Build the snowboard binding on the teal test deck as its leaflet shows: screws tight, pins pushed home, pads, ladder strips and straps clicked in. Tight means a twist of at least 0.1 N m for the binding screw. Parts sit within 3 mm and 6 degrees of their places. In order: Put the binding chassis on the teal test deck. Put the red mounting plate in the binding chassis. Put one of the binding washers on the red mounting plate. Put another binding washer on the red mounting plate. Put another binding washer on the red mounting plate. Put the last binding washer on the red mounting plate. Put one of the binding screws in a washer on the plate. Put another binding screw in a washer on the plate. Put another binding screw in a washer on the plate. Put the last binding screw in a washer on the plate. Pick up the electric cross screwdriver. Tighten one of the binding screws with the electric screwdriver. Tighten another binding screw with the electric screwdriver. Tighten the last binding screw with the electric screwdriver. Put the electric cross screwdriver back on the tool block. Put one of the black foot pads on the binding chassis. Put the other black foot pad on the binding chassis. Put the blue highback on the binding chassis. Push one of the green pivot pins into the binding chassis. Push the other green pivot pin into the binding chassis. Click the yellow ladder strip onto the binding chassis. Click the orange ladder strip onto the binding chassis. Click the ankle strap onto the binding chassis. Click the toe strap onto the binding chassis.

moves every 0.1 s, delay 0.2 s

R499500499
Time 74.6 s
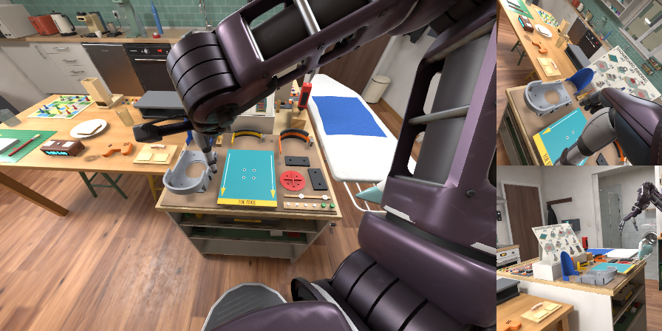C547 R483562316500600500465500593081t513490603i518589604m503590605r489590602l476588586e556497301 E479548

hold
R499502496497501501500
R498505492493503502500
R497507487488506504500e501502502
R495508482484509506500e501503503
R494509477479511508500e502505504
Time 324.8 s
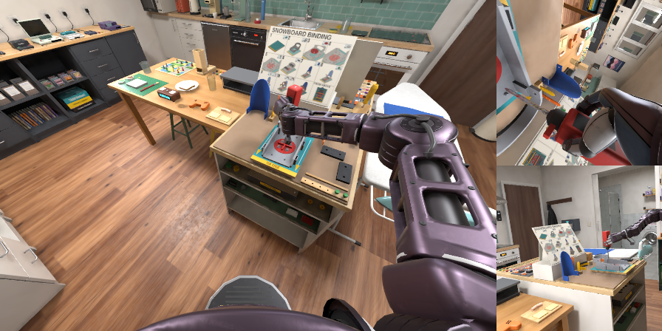C549 R545593398561535570425500566037t513513605i520562605m505561605r492536547l482535543e578552305 E500550

R499502498
hold
hold
hold
R497500499502500496500
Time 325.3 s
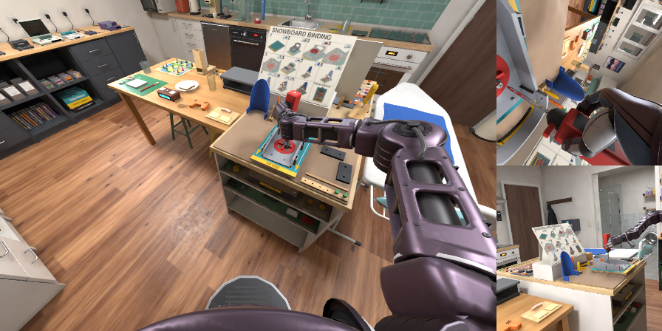C549 R544597398561535571424500566037t514512605i520562605m505561605r492536547l482535543e577555306 E500550

R496502499503500493500t500529492m500487495
R496502498502499494500
hold
R499498498501500500500
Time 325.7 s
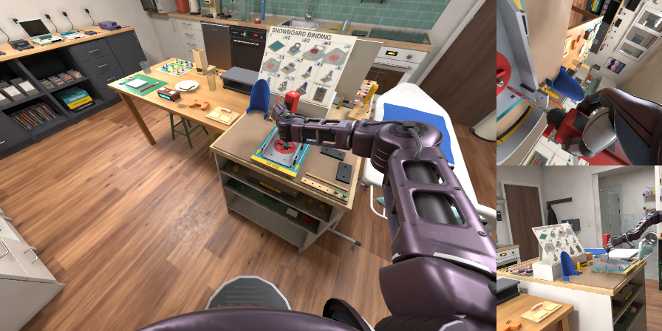C549 R544597398563531571424503566037t514512605i520562605m505561605r492536547l482535543e576556306 E500550

hold
hold
R497500495
R496502492
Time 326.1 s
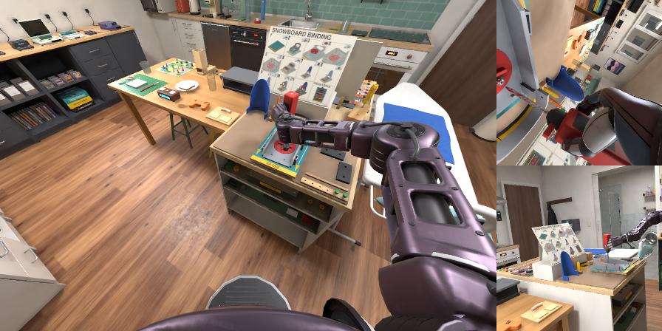C549 R544597398563529572424503565037t513512605i520562605m506561605r492536547l482535543e576556306 E500550

R497502495
R499501499
R499501502
R499501502
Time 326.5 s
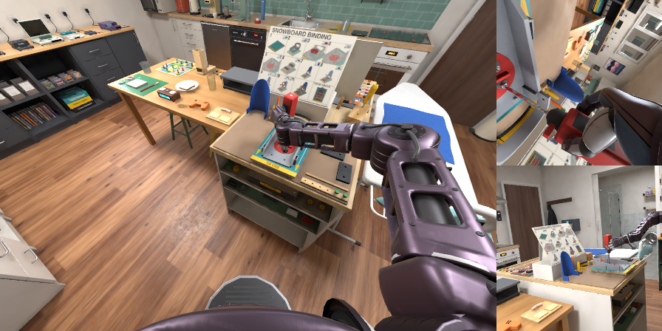C549 R543599397563529572424503565037t513512605i520562605m506561605r492536547l482535543e577557306 E500550

R499500502
R499499501
R499499500
R499499499
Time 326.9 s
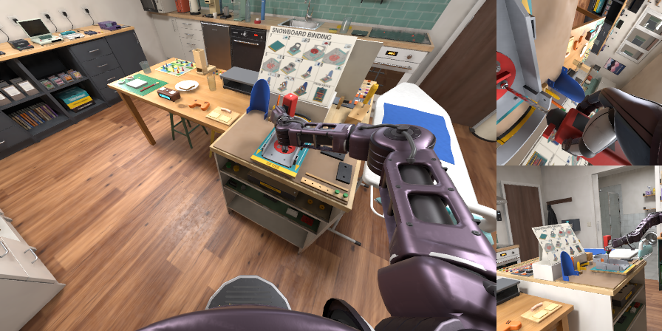C549 R543600398563529572424503565037t513512605i520562605m506561605r492536547l482535543e576558306 E500550

R499500499
R499502498
hold
hold
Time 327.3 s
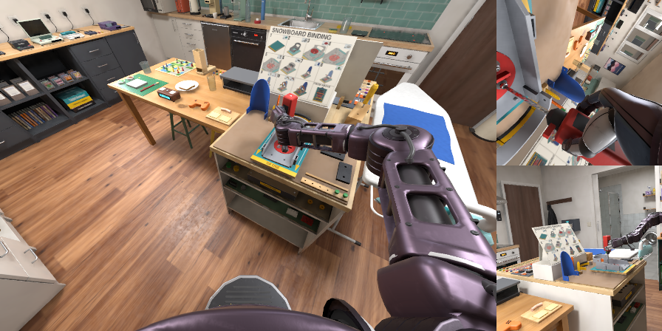C549 R543600398563529572424503565037t513512605i520562605m506561605r492536547l482535543e575558306 E500550

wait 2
R499500499
R499501499
R499502499
R499503499
R499504499
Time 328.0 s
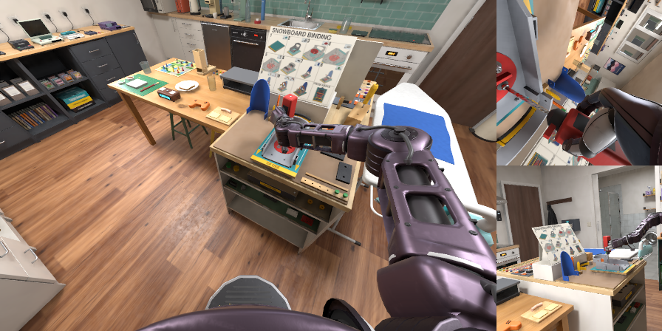C549 R543601398563529572424503565037t512513604i520562605m506561605r492536547l482535543e575559307 E500550

hold
Rt504528493i499487497m499486495
hold
R500504499499500499500
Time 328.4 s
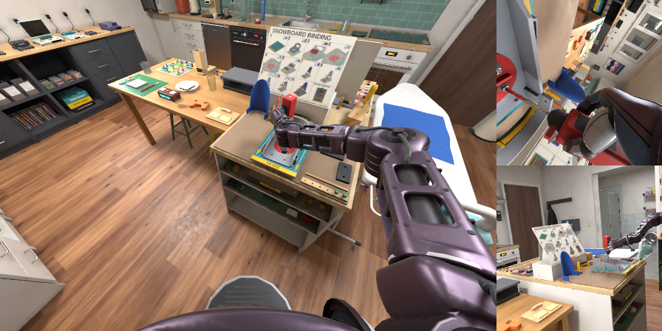C549 R543601399563529572424502565036t511513604i520562605m506562605r492536547l482535543e575559307 E500550

hold
hold
hold
hold
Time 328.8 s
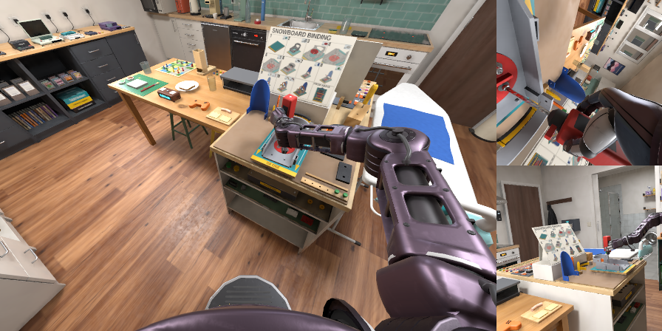C549 R543601399563529572424503565037t511513604i520562605m505561605r492536547l482535543e575559307 E500550

hold
hold
Rt505529492
R500504499
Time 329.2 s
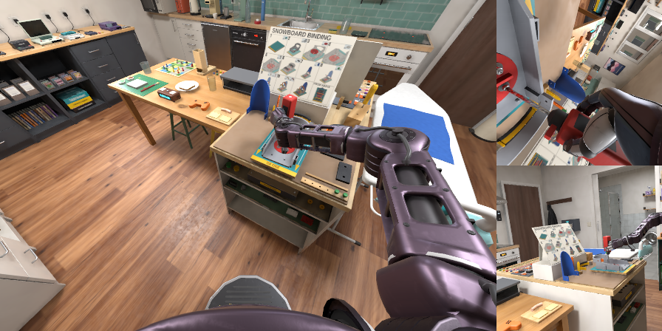C549 R543601399563529572424503565037t511513604i520562605m505561605r492536547l482535543e575559307 E500550

hold
hold
hold
hold
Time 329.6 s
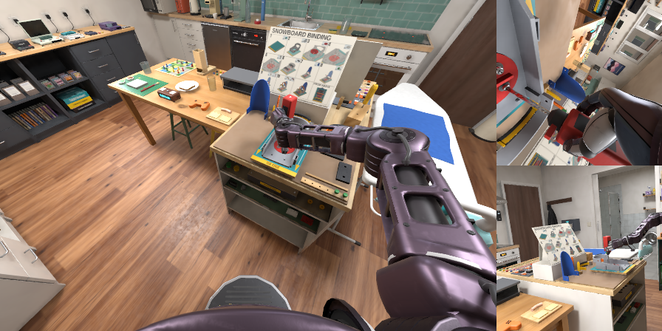C549 R543601398563529572424503565037t512513604i520562605m505561605r492536547l482535543e575560307 E500550

R499504499
hold
hold
hold
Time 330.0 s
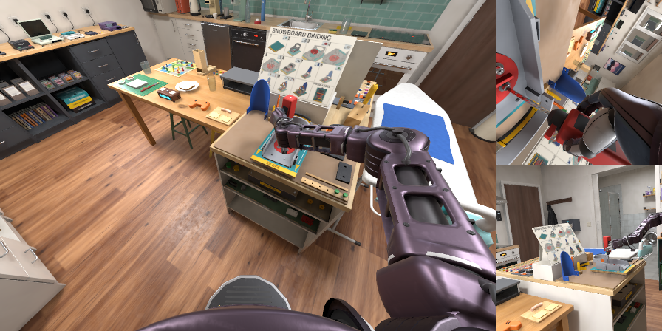C549 R543602398563529572424503565037t512513604i520562605m505561605r492536547l482535543e575560307 E500550

R500504500
hold
Rt506529492
R499504499
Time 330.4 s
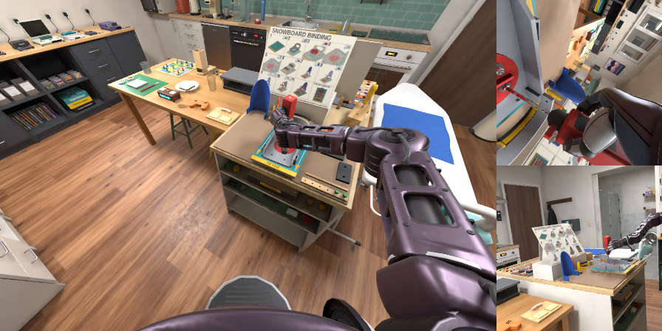C549 R543602398563529572424503565037t512513604i520562605m505561605r492536547l482535543e575560307 E500550

hold
hold
hold
hold
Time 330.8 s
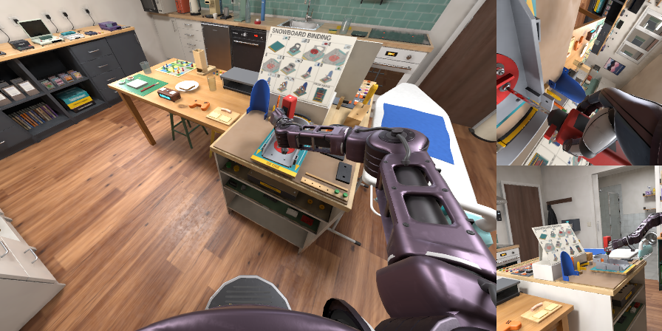C549 R543602398563529572424503565037t512512604i520562605m505561605r492536547l482535543e575560307 E500550

hold
R500505500
hold
R499504499
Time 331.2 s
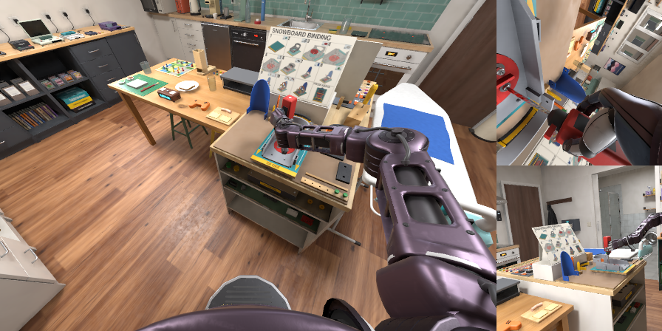C549 R543602398563529572424503565037t512512604i520562605m505561605r492536547l482535543e575560307 E500550

hold
hold
hold
hold
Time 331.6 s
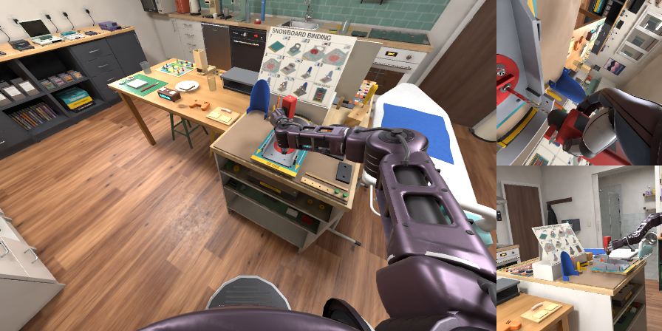C549 R543602398563529572424503565037t512512604i520562605m505561605r492536547l482535543e575560307 E500550

R500504499
hold
hold
Rt508530492i499489498
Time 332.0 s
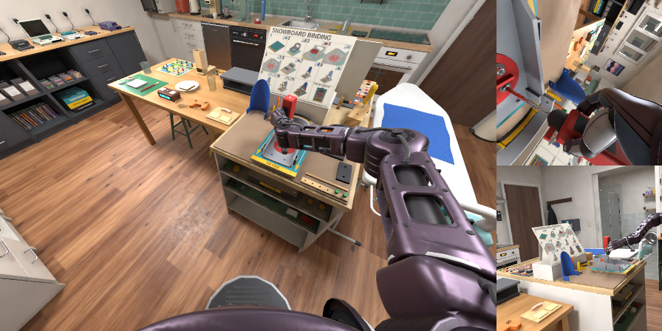C549 R543602399562529573424503564036t511512605i520561605m505561604r492536547l482535543e575560307 E500550

hold
hold
R500501498499498500500t509531492m500488497
R501498497499494500500
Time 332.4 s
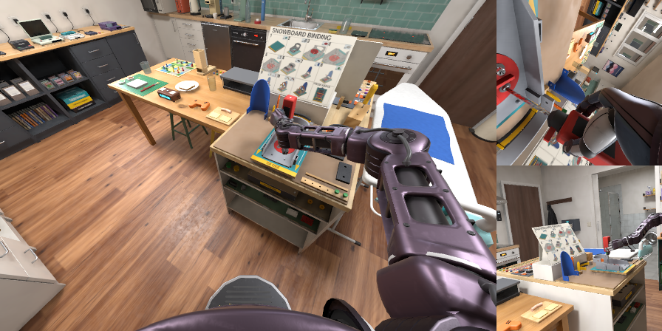C549 R543602399562528573423503564036t511511605i520560604m505560604r492536546l482535543e576560307 E500550

R501498497500492500500
R501498497500492500500
R500498498500492500500e508495496
R499498498500493500500
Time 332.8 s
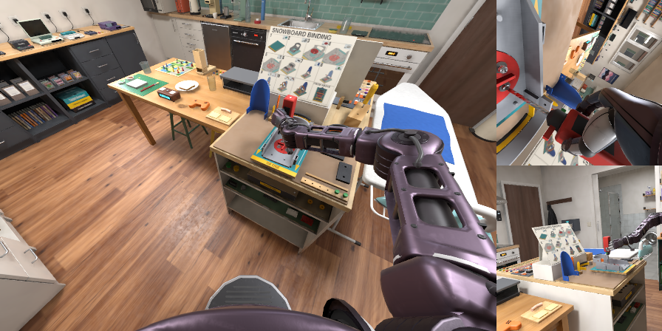C549 R543602398553529580416503555036t513512605i520561605m506561605r492536547l482535543e579559305 E500550

R499497499500496500500
R499496499t504530492i498487497
R499495499
R498494499501500500500
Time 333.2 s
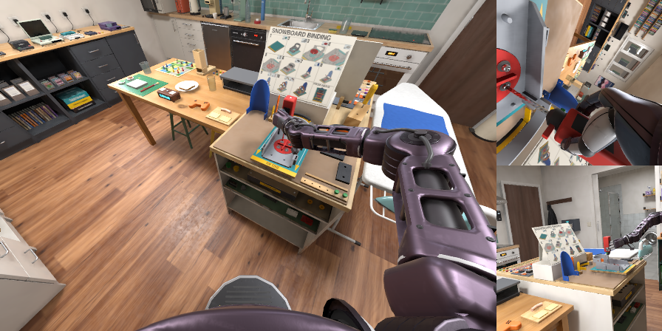C549 R543602398546529584412504547036t515512605i520562605m506561605r492536547l482535543e582558303 E500550

hold
Rt499529492
hold
Rt496529492
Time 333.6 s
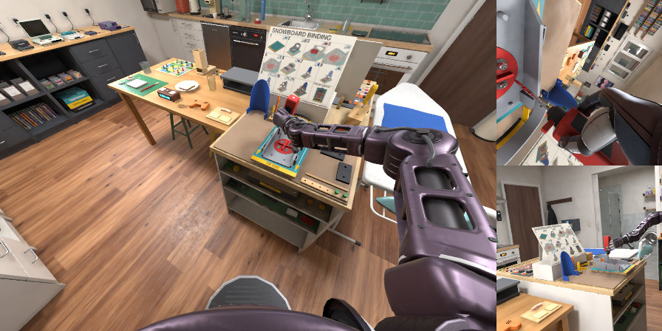C549 R543600398546529584412504547036t519513605i519562605m505560605r492536547l482535543e582557303 E500550

hold
Rt496528492
R499499498
hold
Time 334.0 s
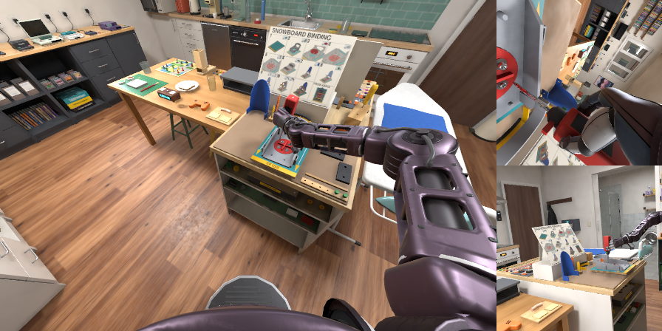C549 R543600398546529584412503548036t517513605i519562605m505560605r492536547l482535543e582557303 E500550

Rt497529492
R499498498
hold
hold
